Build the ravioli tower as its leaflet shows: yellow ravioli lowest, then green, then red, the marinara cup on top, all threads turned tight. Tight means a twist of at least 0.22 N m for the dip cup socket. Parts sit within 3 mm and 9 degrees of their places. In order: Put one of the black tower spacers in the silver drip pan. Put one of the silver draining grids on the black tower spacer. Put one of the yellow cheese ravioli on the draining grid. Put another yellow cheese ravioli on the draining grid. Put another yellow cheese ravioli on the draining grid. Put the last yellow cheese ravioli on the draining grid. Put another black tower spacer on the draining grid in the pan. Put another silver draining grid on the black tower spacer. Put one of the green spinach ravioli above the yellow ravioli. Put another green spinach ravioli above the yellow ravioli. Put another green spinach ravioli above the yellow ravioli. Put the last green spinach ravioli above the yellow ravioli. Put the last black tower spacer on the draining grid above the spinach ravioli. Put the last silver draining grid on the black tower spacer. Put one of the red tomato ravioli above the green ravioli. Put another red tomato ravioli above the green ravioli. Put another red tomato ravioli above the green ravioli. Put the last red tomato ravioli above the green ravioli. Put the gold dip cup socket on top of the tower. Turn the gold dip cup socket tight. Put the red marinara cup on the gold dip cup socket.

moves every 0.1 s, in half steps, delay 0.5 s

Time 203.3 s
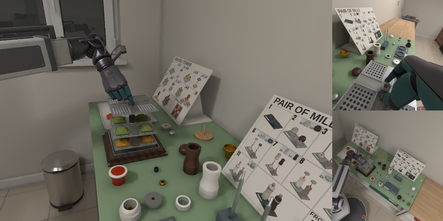C523 R471564421542589517535501406002t515532622i515565623m507533570r492529565l484531556e421522419

R502508499
R502508499
R501510498t503513496
R501510498
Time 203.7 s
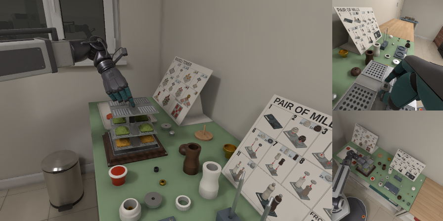C523 R472566421542590515534500406002t515532622i515565623m507533570r492529565l484531556e421524420

R502508499
R502508499
R503508497
R501508496
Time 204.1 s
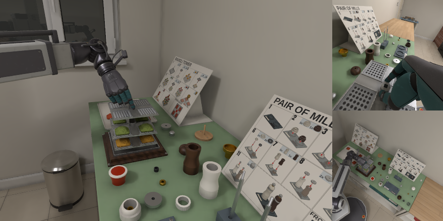C523 R472569421542590515534500406002t515532622i515565623m507533570r492529565l484531556e421526420

R501508498t501513496
R502506499
R502502499
hold
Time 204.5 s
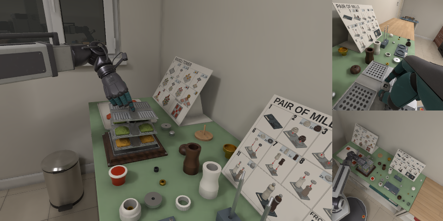C523 R472571421542590515534500406002t516532622i515565623m507533570r492529565l484531556e421527420

hold
R502506499
R502510499
hold
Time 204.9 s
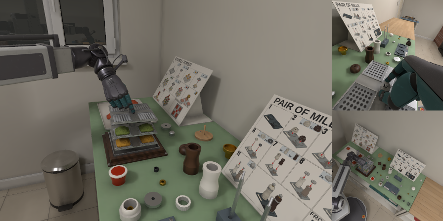C523 R472572421542590515534500406002t516531622i515565622m507533570r492529565l484531556e421529420

hold
hold
hold
hold
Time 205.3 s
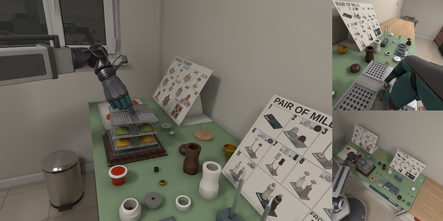C523 R472573421541590515534500406002t516532622i515565622m507533570r492529565l484531556e421529420

R503500497
hold
hold
hold
